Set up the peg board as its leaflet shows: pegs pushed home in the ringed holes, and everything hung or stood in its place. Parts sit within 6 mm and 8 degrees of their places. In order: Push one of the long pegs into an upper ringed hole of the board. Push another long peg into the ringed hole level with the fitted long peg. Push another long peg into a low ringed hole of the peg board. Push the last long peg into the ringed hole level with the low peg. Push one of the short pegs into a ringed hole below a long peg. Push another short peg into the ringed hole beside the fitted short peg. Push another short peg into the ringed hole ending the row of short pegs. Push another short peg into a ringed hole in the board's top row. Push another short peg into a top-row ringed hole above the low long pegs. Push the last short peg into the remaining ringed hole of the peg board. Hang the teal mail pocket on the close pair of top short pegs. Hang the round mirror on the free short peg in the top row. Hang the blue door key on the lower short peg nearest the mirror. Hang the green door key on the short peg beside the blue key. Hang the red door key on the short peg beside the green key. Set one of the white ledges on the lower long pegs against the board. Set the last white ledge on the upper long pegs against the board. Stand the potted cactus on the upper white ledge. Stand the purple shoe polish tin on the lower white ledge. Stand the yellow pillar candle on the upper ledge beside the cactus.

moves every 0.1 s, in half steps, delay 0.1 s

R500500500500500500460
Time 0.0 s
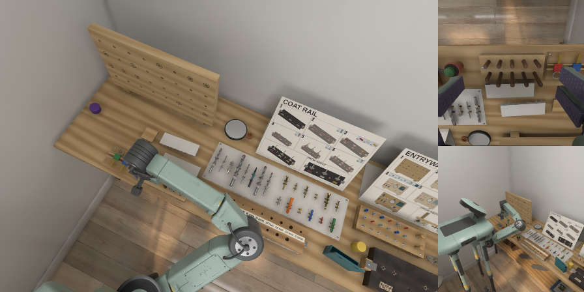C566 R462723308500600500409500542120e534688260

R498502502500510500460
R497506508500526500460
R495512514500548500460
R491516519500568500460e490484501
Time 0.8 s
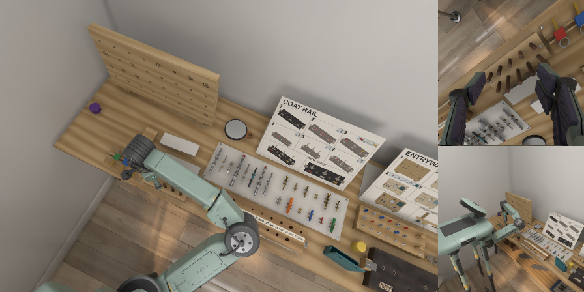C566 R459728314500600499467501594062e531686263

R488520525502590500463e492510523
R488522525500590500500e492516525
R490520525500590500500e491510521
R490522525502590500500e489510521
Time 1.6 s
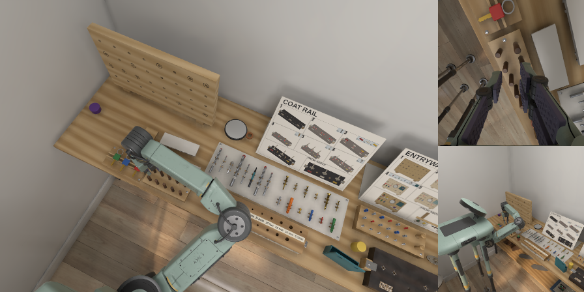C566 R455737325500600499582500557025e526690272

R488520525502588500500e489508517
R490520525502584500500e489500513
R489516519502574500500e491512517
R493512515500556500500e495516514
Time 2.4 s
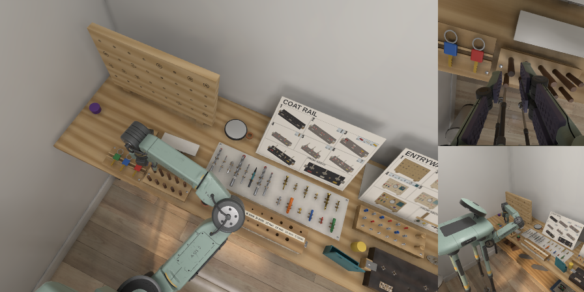C566 R452742331500600500599500484025e523692277

R500504500
R500516498
R500532498500500502500
R500546500
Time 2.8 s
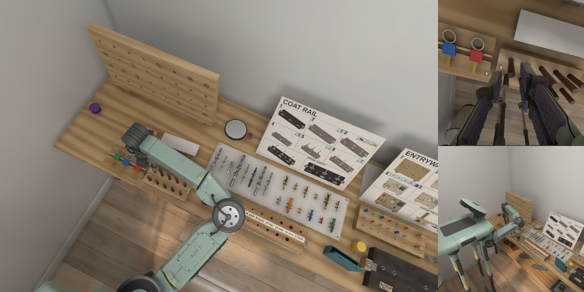C566 R452745331500600500599500485025e524694277

R500554500
R500550500
R500540500
R500524500
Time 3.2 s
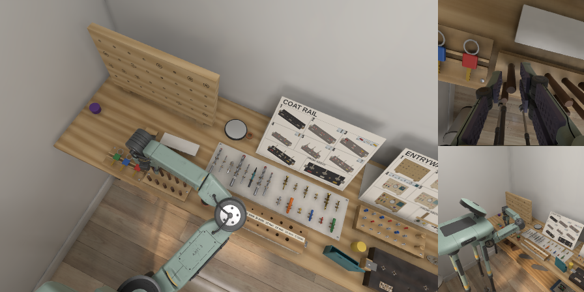C566 R452756331500600500599500484025e525698278

hold
hold
R500500500500500500474
R500500500
hold
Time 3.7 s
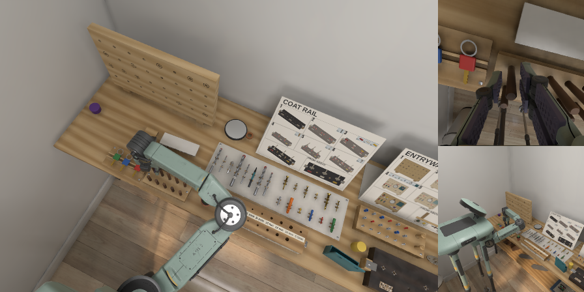C566 R452757331499600500599501484022e525699278

hold
hold
hold
hold
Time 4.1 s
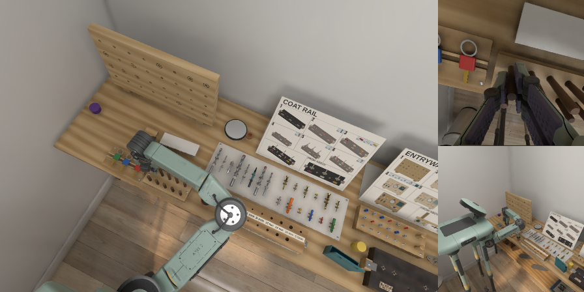C566 R452757331499600500599501484009e525699278

hold
hold
hold
hold
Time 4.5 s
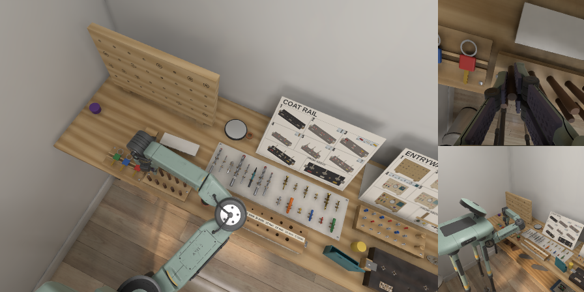C566 R452757331499600500599501484009e525699278

hold
hold
hold
R500480500
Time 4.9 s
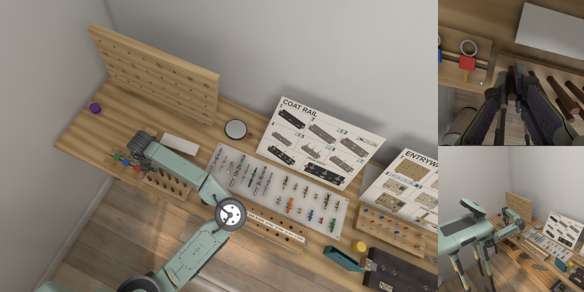C566 R452757331499600500599501484009e525699278

R498460500
R492436507504500498500
R485426515510502497500
R470434532520504495500e469470514
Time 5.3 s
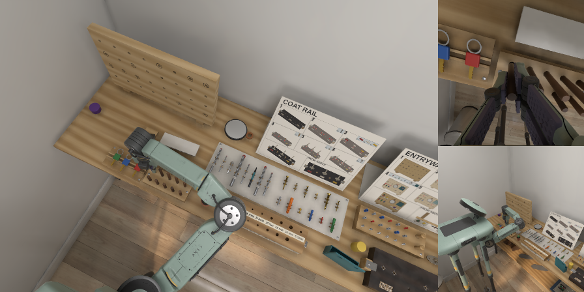C566 R451747332500600502599500484009e523692278

R455452547530504492500e460492533
R446466556535504490500e453500541
R444474558537504489500e453506541
R446476558537506489500e448496536
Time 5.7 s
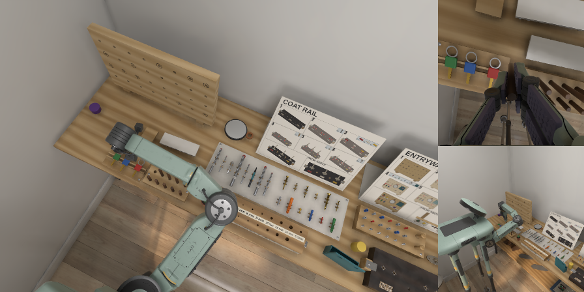C566 R441737342507597522598497481009e514692285

R448476558537506489500e446486530
R446476558537504489500e446496532
R444474558537504489500e442500534
R446476558537504489500e440494528
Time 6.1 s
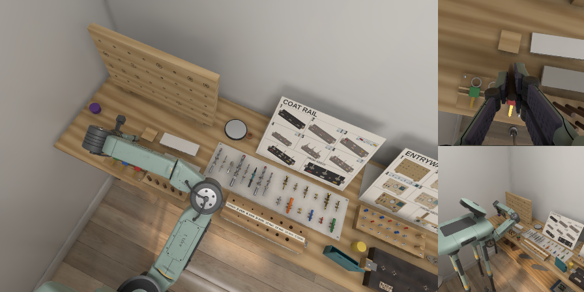C566 R430732354515587546597495477009e502691292

R448474556537504489500e440498526
R448476556537504489500e438510528
R446476558537504489500e434506527
R444476558537504489500
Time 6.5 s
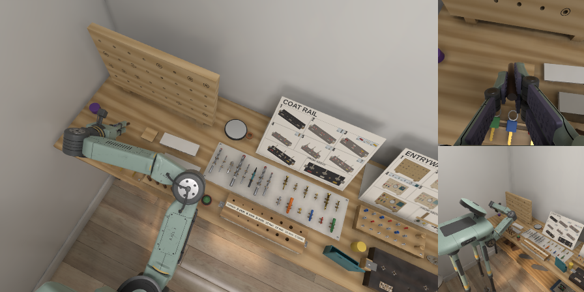C566 R419727366524571566596494472009e488691298

R446474554537504489500
R446474556537504489500
R446474558537504489500
R446474558537504489500
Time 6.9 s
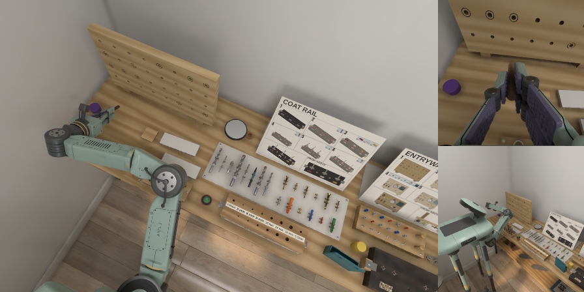C566 R407721378531550581594495467009e472690301

R446474556537504489500
R446474556537504489500
R448476554535504490500
R449478552535504490500e420520497
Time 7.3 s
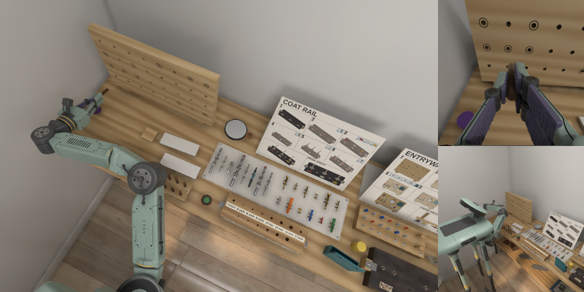C566 R396715389537525590593497462009e455693303

R455480545531502490500e425518495
R463480539526502492500e435522494
R470486532520502495500
R483494519512500497500
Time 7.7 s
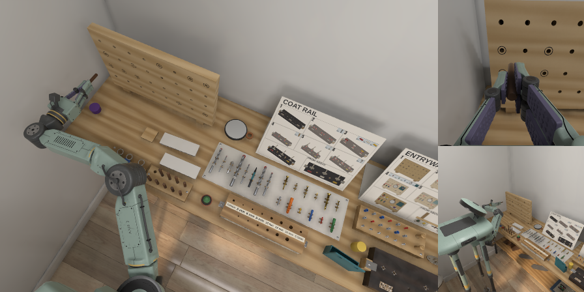C566 R387711398541504591591500459009e440698301

hold
hold
hold
hold
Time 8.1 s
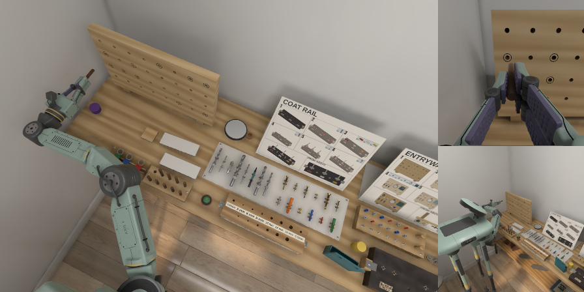C566 R385710400540500592592500460009e440699301

hold
B504501500
B514504500
B524507500
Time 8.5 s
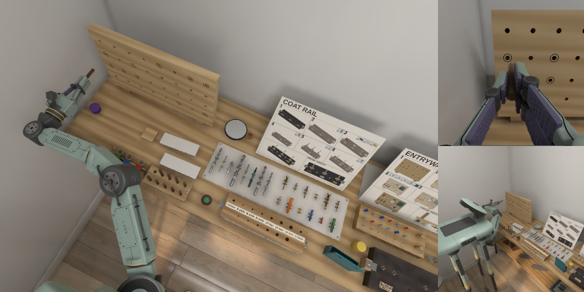C566 R386710402540500592592500460009e440699304

B526508500
B516505500
hold
hold
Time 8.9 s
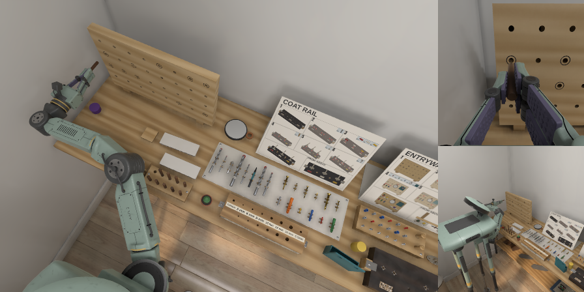C566 R387711410540500591591500460009e441699311

hold
R500502502
hold
hold
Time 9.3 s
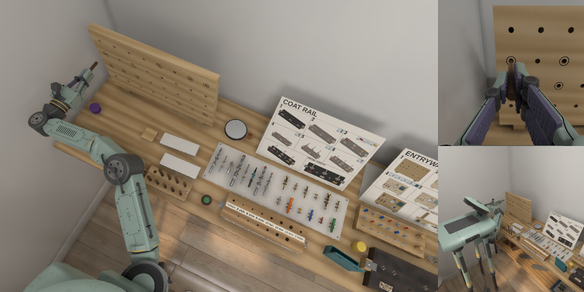C566 R387710409540500592592500460009e441699311

hold
R505504514
R512506529
R517508539
R517510541
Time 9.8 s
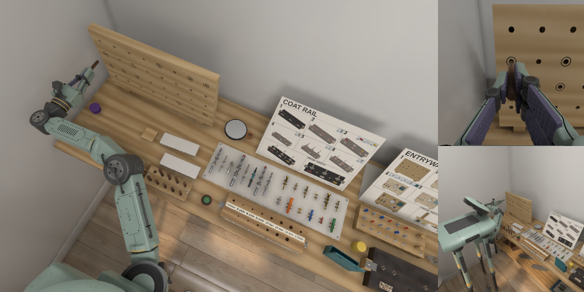C566 R388711413541500591591500459009e440701311

R517508539
R514506535
R510502525
R507500520
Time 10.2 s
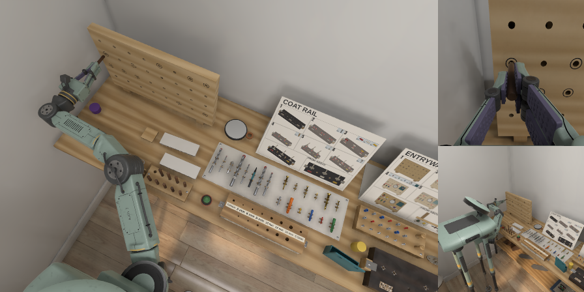C566 R392713421541500591591500459009e439704312

R509500519
R512500523
R512500527
R512500523
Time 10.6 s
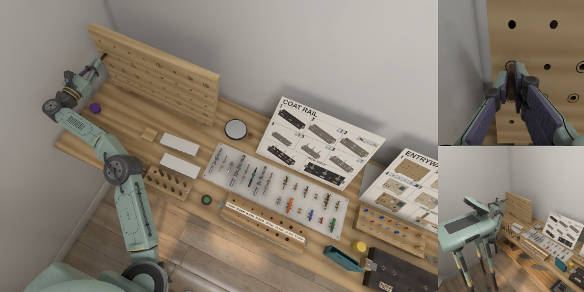C566 R394713426540500591591500460008e438706312

R507500518
R505500512e492496497
Re494496498
hold
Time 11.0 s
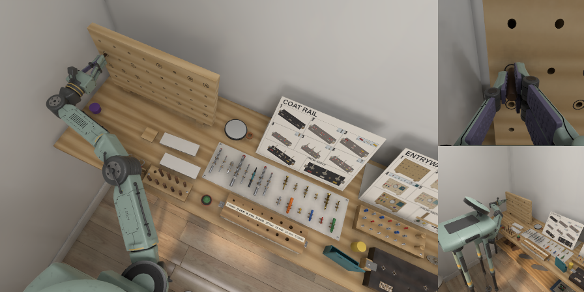C566 R395713429540500591591500460008e437706312

hold
R502500502500500500517
hold
hold
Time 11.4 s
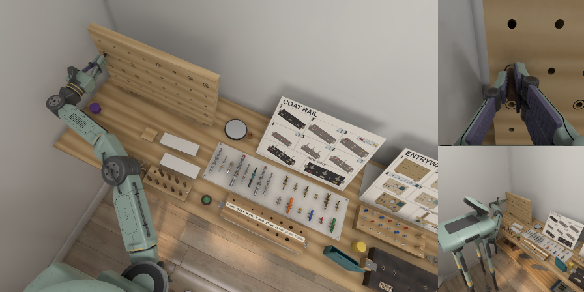C566 R395713429540500591591500460011e437706312

hold
hold
hold
R498500498
R491500483
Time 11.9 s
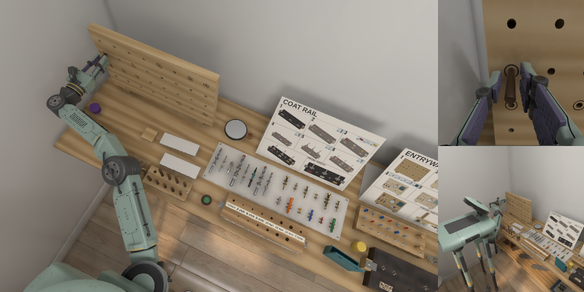C566 R395713429540500591591500460026e437706312

R483500463
R476500440
R475502424498500500500
R492508412488500505500
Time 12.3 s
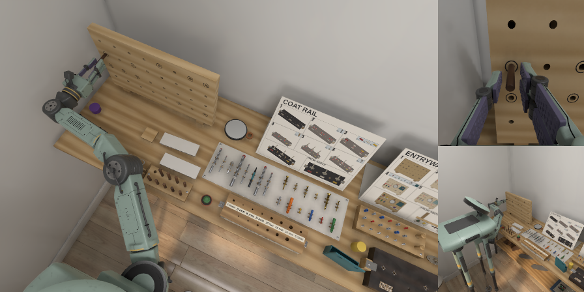C566 R391713420540500592592500460026e441701312

R520516412477502510500
R545522419469502514500e578450497
R559524426465502514500e586454494
R563526430463502515500e592476498
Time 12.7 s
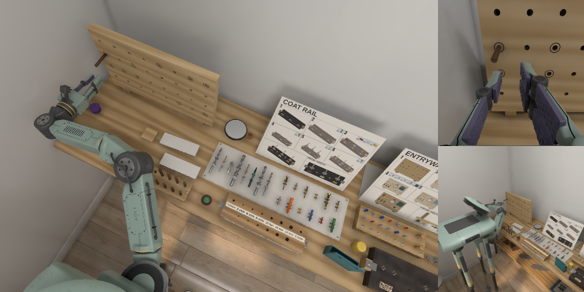C566 R396716402539518590592500460026e457691311

R563526432463502515500e592500502
R563528432463502517500
R563528432463502517500
R563526430463502515500
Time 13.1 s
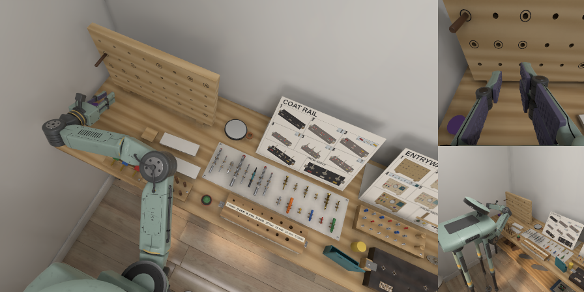C566 R409722387536545582592500460026e476690310

R561526430465502514500
R563526430463500517500
R563526430463500517500
R563526430463502515500e576506475
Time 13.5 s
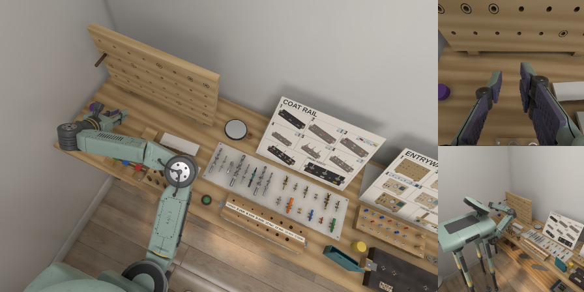C566 R422727372529568568592501460026e494692306

R561526428463502515500e574510473
R563524428461502515500e574520473
R563526430463500515500
R563526428463500517500
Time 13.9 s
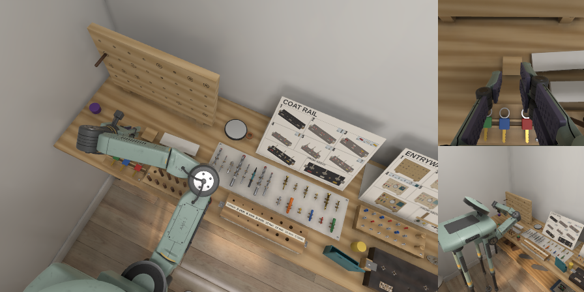C566 R435732357521585548592500460026e509695300

R563526426461500517500e571522459
R563524428461500515500e569504447
R561524430463500515500e564500444
R557522430465502514500e559516450
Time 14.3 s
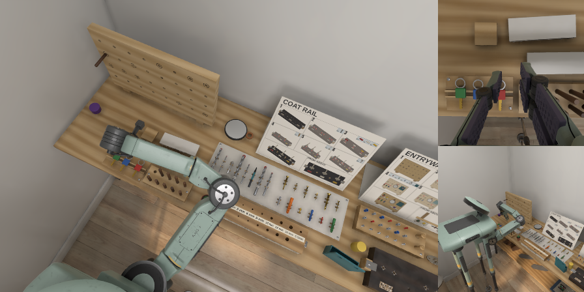C566 R448738342511596525592500460026e524698290

R552520438467502514500e551514452
R543518449471500512500e541500453
R535512460479500509500e531500462
R520506475486500505500
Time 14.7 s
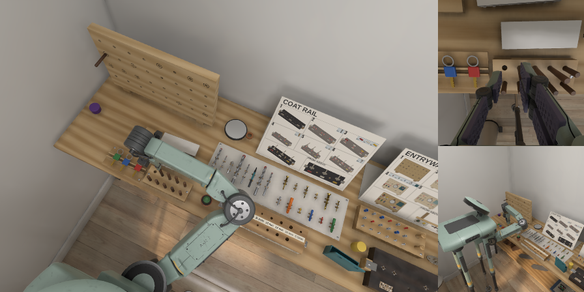C566 R458741330502600504592500460026e533700280

hold
hold
hold
R500516500
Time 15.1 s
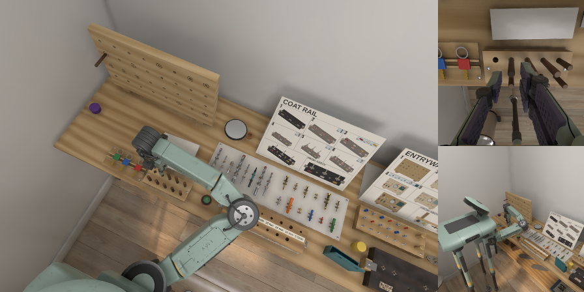C566 R460742327500600500592500460026e534700280

R500534500
R500550500
R500554498
R500550500
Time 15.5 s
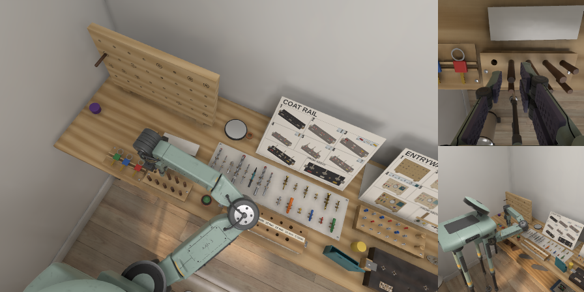C566 R460750327500600500592500460026e535704280

R500540500
R500524500
hold
hold
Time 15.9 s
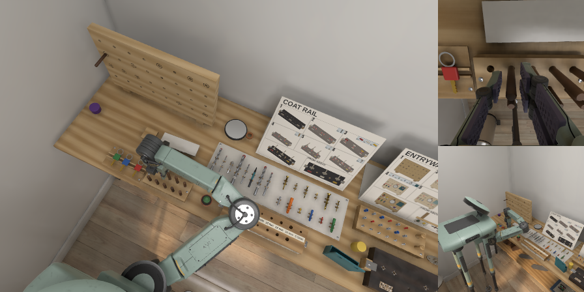C566 R460757327500600500592500460026e536707280

R500498500502500500474
hold
R500500500500500500500
hold
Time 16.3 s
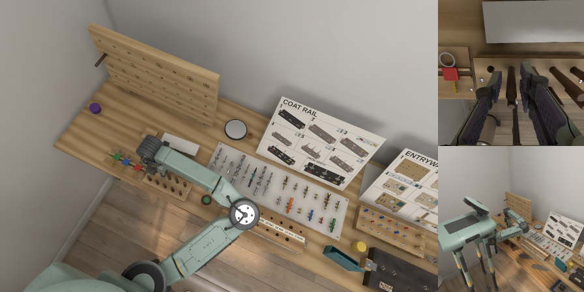C566 R460757327500600501592500460026e536707280

hold
hold
hold
hold
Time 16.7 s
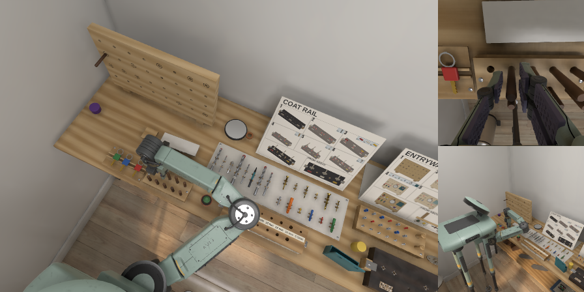C566 R460757327500600500592500460016e536707280

hold
hold
hold
hold
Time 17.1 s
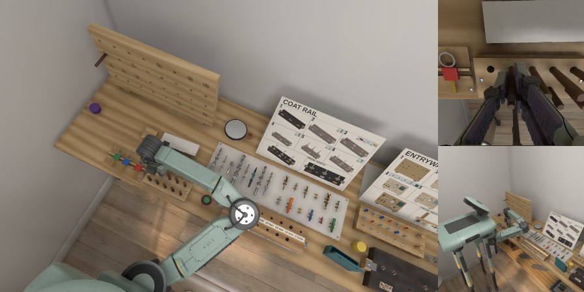C566 R460757327500600500592500460009e536707280

hold
hold
R500478500
R498454502
